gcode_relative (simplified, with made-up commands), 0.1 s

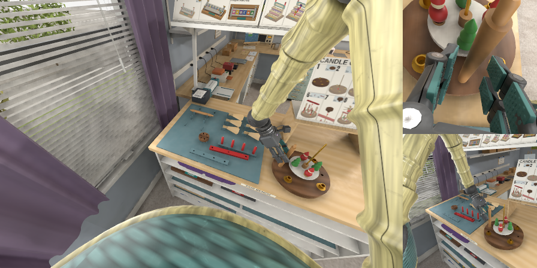R 629 -177 112, -10 -71 -70, -99 14 0, 40. Camera 125 30 660, 64 26 -72, 38 -93 0

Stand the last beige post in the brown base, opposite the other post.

G91 G1 X1.6 Y11.3 Z4.5
